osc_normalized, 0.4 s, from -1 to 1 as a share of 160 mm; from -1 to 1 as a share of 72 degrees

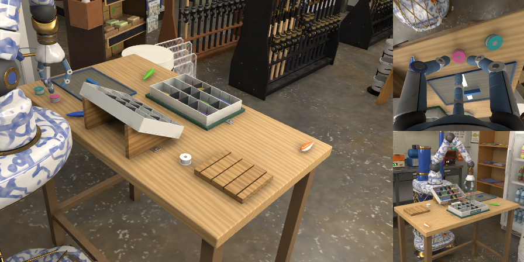R 321 258 59, 0 1 -100, 70 71 0, 39, tips 0 -27 147, 24 14 147, -24 14 147. Base. Camera -213 -868 647, 63 56 -53, 70 -72 6

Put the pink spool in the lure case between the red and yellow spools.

[0.001, 0.001, -0.049, 0.000, 0.000, 0.000, 0.45, 0.000, 0.000, 0.000, 0.000, 0.000, 0.000, 0.000, 0.000, 0.000, 0.000, 0.000, 0.000]
